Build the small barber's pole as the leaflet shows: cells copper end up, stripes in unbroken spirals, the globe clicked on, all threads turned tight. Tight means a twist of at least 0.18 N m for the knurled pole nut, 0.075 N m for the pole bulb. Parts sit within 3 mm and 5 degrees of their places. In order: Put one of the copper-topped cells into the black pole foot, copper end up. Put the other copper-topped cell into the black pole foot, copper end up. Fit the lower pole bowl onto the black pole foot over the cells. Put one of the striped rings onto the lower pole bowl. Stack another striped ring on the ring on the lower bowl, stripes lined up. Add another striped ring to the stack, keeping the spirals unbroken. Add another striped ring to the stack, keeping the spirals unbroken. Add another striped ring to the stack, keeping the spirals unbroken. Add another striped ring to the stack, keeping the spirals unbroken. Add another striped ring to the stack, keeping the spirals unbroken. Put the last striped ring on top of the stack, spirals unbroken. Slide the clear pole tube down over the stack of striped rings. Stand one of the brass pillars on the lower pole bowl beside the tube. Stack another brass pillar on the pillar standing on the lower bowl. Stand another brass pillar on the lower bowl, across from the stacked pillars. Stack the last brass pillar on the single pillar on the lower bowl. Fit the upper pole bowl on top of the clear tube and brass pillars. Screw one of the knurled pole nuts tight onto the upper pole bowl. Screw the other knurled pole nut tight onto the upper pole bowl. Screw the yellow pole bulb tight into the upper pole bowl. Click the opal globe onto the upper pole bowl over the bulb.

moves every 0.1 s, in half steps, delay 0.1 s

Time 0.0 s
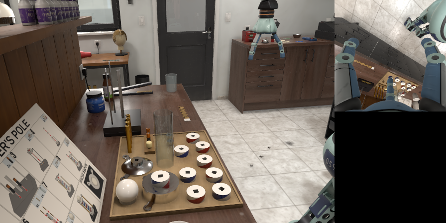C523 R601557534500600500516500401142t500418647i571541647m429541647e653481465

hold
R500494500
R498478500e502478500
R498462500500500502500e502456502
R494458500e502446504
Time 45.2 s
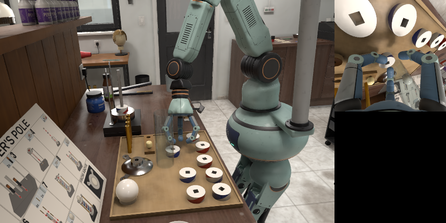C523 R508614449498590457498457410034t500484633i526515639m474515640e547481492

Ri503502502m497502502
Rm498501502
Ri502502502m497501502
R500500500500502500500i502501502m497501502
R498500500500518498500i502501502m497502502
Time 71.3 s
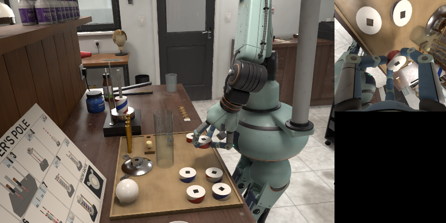C523 R527601428468591528433458561041t500484633i531517648m470516649e567480467

R455418558502508500500
R447430569502508500500
R442442573502508500500
R440446577502508500500
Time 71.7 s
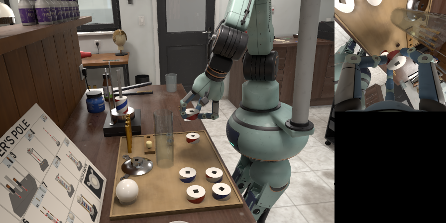C523 R518583440470591529436458565041t500484633i531517648m469516649e570474484

R438450577502506500500
R438450579502506500500
R438452579502508502500
R438452577502508502500
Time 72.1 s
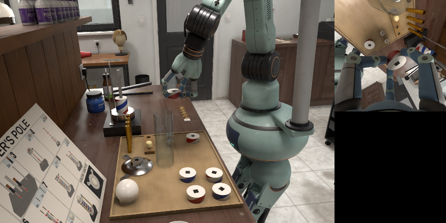C523 R504571458473591530439459568041t500484633i531517648m469516649e573471495

R438452577502508500500
R438452579502508502500
R438452579502508502500
R438452577502506502500
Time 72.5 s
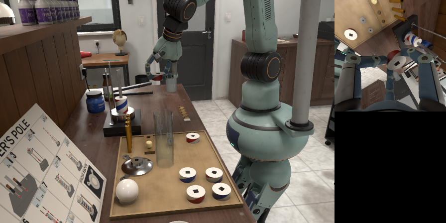C523 R491561475474591532444459572041t500484633i531517648m469516649e575470500

R436452577502506502500
R432454578502508500500
R426458574502508500500
R415470564502506502500
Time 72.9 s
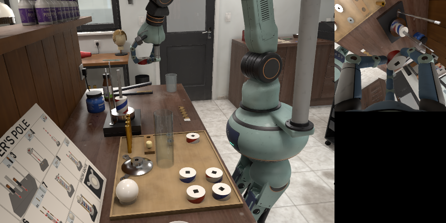C523 R477550492476591533447459575041t500484633i531517648m469516649e571471501

R407484551502506502500
R407514529502506502500
R416542508502504502500
R446552497502502502500
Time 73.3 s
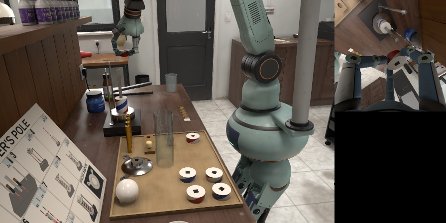C523 R458547504478591535451459577041t500484633i531517648m469516649e556476500

R478546497502502502500
R496526498
hold
R500502498
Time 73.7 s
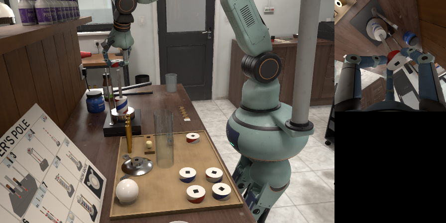C523 R451556504479591536452458577041t500484633i531517648m469516649e548480498

hold
hold
hold
R500508500
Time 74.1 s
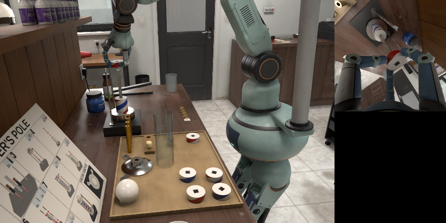C523 R451556503478591536452458577041t500484633i531517648m469516649e548479498

R500514500500498500500
R500514500
R500512500
R500512500
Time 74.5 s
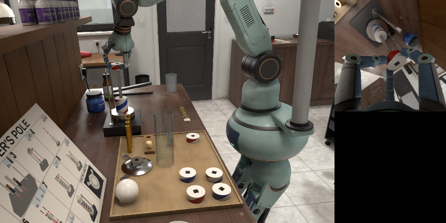C523 R451559503478591536452458577041t500484633i531517648m469516649e548480498

R500512500500500498500
R500512500
R500514500
R500528500
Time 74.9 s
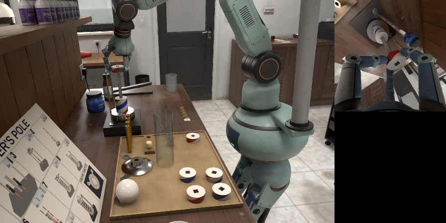C523 R451562503479591536451458577041t500484633i531517648m469516649e547480498

R500546500
R500564502
R500576502
R500580500
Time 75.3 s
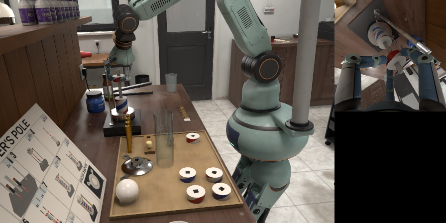C523 R451573504479591536451458577041t500484633i531517648m470516649e544482497

R500578500
R498560500
R500540500
R500520500
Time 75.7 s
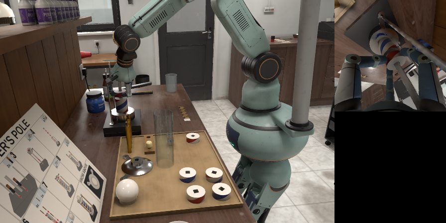C523 R451588504479591536451458577041t500484633i531516648m469516649e538486496

hold
hold
Ri506504500m494504500
hold
Ri507504500m493504500
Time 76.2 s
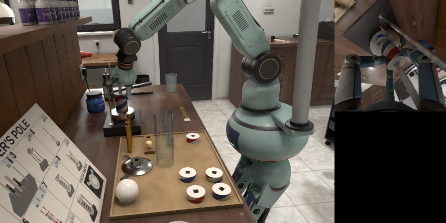C523 R451590503479591536451458577042t500484633i532517648m469517649e537486496

Rm495503499
Ri501501499m498502499
Ri500501499m499501499
Rm501501499
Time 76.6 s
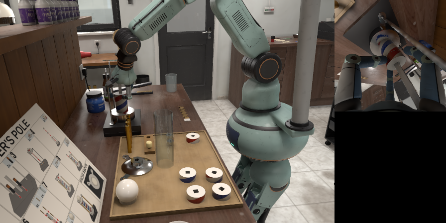C523 R451590504479591536451458577052t500484633i537521647m462521648e537486496

Ri500501499
hold
Rm500500499
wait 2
R504472498498500500500
R512448493
R537454474496500498500
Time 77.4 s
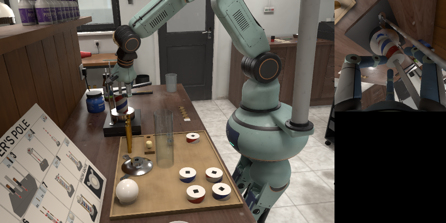C523 R451586503479591535451459577051t500485632i537522647m463522647e538485496

R562474451494500496500
R573492438494500496500
R573504440494502496500
R546506464496502496500
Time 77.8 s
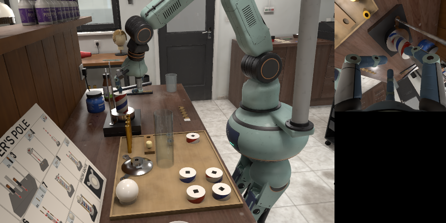C523 R465581492480593531451463579052t500485632i537522647m463522647e548479495

R515504489
R500504500498500498500
hold
R500500500
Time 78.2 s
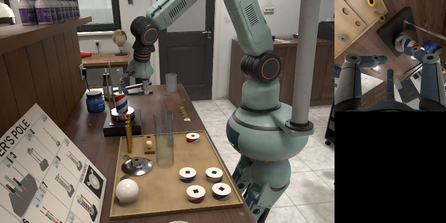C523 R469582489481594530451465580052t500485632i537522647m463522647e552478495

hold
Rt500492507i505503502m495503502
Rt500471516i515508503m485508503
Rt500449515i526515501m474515501
Rt500447506i526515498m474515498
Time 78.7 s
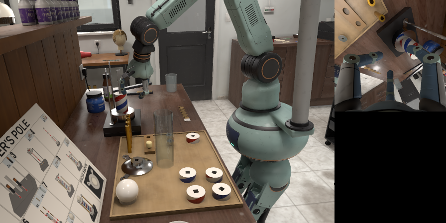C523 R469582489481594530451465580079t500465645i547527649m453527649e552478495

Rt500463498
Rt500485498i510506498m490506498
Rt500494499
Rt500497499
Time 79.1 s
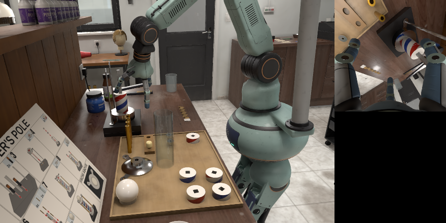C523 R469582489481594530451465580142t500420647i570541647m430540647e552478495

Rt500497499
R502496498t500505500i494497500m505497500
R510476493498500498500t500513500i489494500m510494500
R521460485m509495500
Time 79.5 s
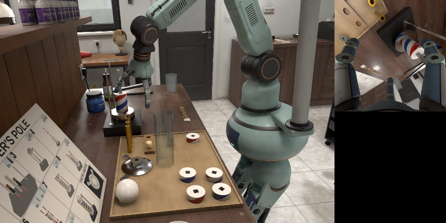C523 R469581489482594530451465580140t500421647i567539647m432539647e552478495

R544474466496502498500t500509499i492495499m509495499
R567500446494502496500t500506499i491495499m509495499
R577514436492500494500t500505500i491494500m509495500
R579518436492500494500t500506500i490494500m510494500
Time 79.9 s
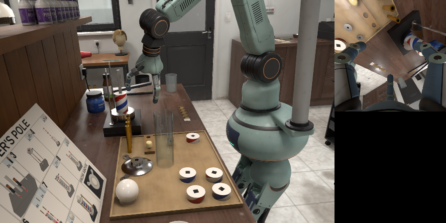C523 R480577480484595526451469581112t500434646i555532647m445532646e559475495

R579520438492502494500t500507500i489494500m511494500
R579520438492502494500t500508500i490494500m510494500
R579522436490502495500t500508500i490494500m510494500
R581522436490502495500t500508500i490494500m510494500
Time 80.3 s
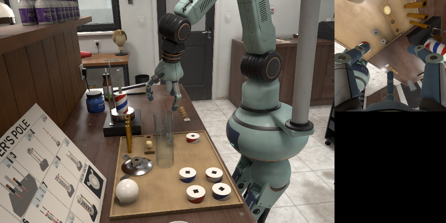C523 R498581466487597521450475583088t500443647i543525647m457525647e566473494

R581520436490500493500t500508500i495497500m509495500
R581520434490500493500t500508500i496498500m504497500
R575522434490502493500t500512500i496498500m503498500
R572524430490502493500t500501500i498499500m502499500
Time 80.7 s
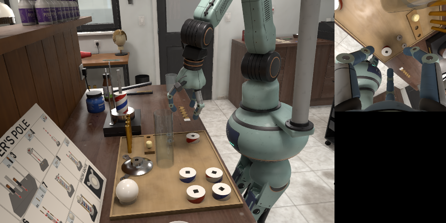C523 R516586452490598515450482585069t500453647i536521647m466520647e570472493

R560528421490502493500t500504499i491495498m509495498
R540530414490502495500t500502500i498499500m502499500
R505534410490502495500t500508499i493496498m507496498
R473534409490500495500t500504501i503502501m496502501
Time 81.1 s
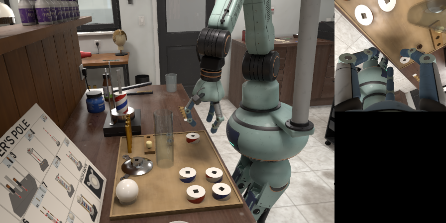C523 R527592434494599509451490586057t500459646i530518646m471517646e569473486

R450534416490500495500
R436534425490502495500
R439546435492502496500
R449558449492500496500
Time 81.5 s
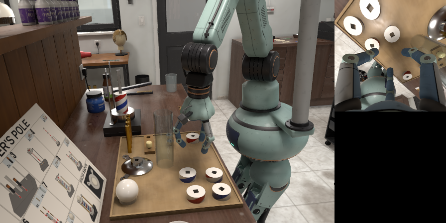C523 R516600417499600503451497587059t500462647i532519647m468518647e558481472

R468560470
R487552491
R498532498
R500510500
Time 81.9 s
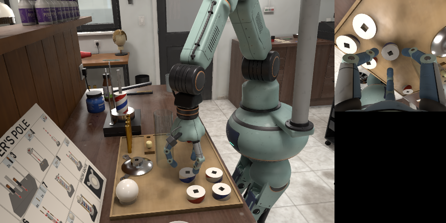C523 R511612411500600500451500587060t500462647i533519647m467519647e550490464

hold
hold
R498516500
R498532500
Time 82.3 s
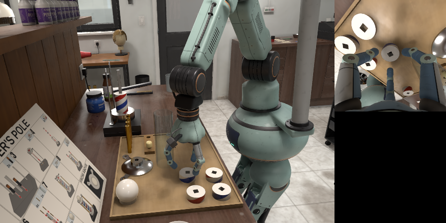C523 R511612411500600500451500587060t500462647i533519647m467519647e550490463

R500538500
R500534502498502500500
R500520500
R500506500
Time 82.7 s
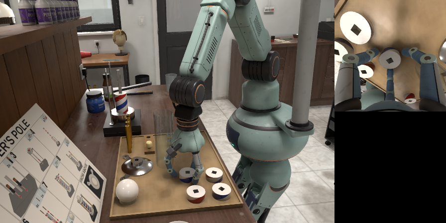C523 R511620412500600499452501588060t500462647i533519647m467519647e547493460

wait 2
Rt500506500i495497500m505498500
hold
Rt500506500m505497500
Rt500506500i495497500m505497500
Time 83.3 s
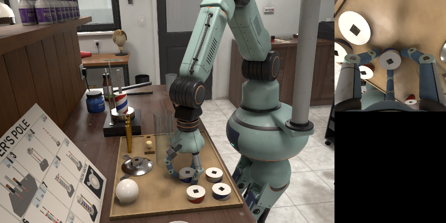C523 R511620411500600499452501588052t500466647i530517647m470517647e547494460

Rt500506500i495497500m505497500
Rt500502499i499499499m501499499
Rt500507497i493496497m507495497
Rt500512495i487492494m514492494
Rt500515495i483490493m518489493
hold
R500490500
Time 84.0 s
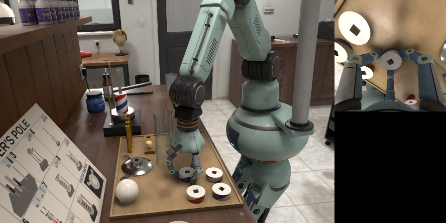C523 R511620411500600499452501588044t500471646i526516646m474516646e547494460

R500470500
R508450508500504500500
R521430523500512500500
R540432544502518500500
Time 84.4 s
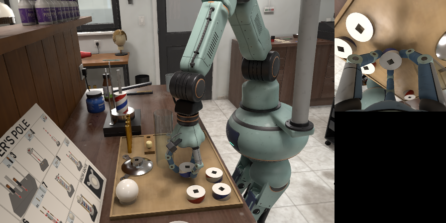C523 R511614412500600499453501588044t500471647i526516646m474516646e549490463

R557452563502522500500
R564462577500526498500
R556462583500528498500
R535458588502528498500
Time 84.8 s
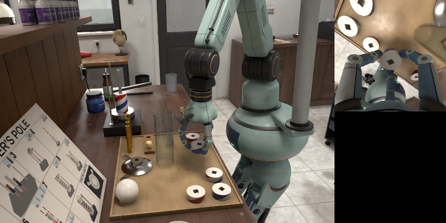C523 R522602425499600499468501595044t500471647i526515646m474515646e560479477

R503452592502530498500
R470450588502530498500
R446452579502530498500
R430452570502532500500
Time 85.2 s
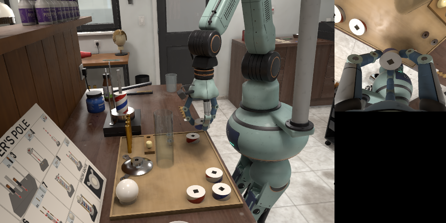C523 R524592444500600498490501599044t500471647i526515646m474515646e570472493

R423454566502532500500
R421454566502534500500
R421454564502534500500
R419454564502534500500
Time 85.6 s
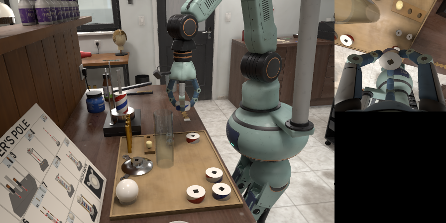C523 R508581459500600498514502599044t500471647i526515646m474515646e571471498

R417454564502532500500
R417454564502532500500
R421454564502532500500
R421454564502532502500
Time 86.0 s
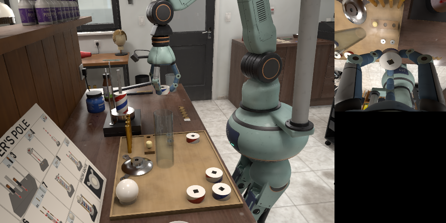C523 R491571473501600498538501592044t500471647i526515646m474515646e566472500

R421456564502530502500
R421454564502530500500
R421454564502530500500
R423456562502528500500
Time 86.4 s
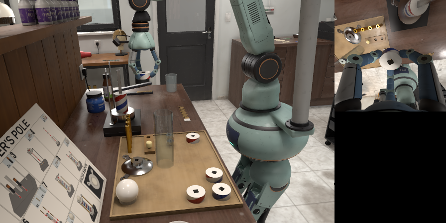C523 R474561487500600499559501581044t500471647i526515646m474515646e557475501

R423456562502526500500
R423462562502524502500
R427474560500522502500
R444496545500518500500
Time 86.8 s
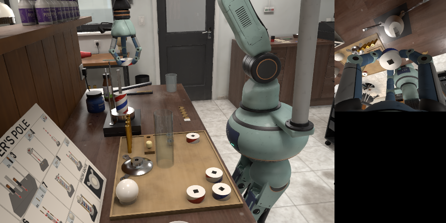C523 R456551501500600500574500567044t500471647i526515646m474515646e543482504

R471522524502512500500
R488530507502506502500
R498516500
hold
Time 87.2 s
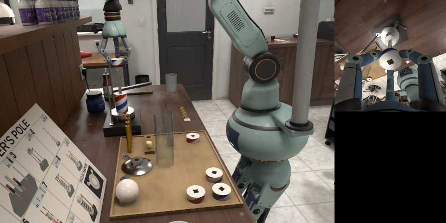C523 R449554507501600500581500559044t500471647i526515646m474515646e536487506

hold
R500510500500502500500
R500518498
R500520498
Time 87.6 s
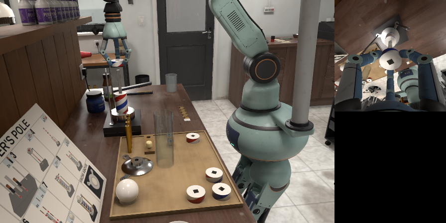C523 R449555507500600500581500559044t500471647i526515646m474515646e536487506

R500516500
R500514500
R500512500
R500510500
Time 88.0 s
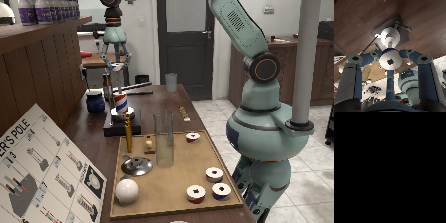C523 R449559507500600500581500559044t500471647i526515646m474515646e536487506

R500512500
R500524500i483491493m517491493
R500538500
R500554500
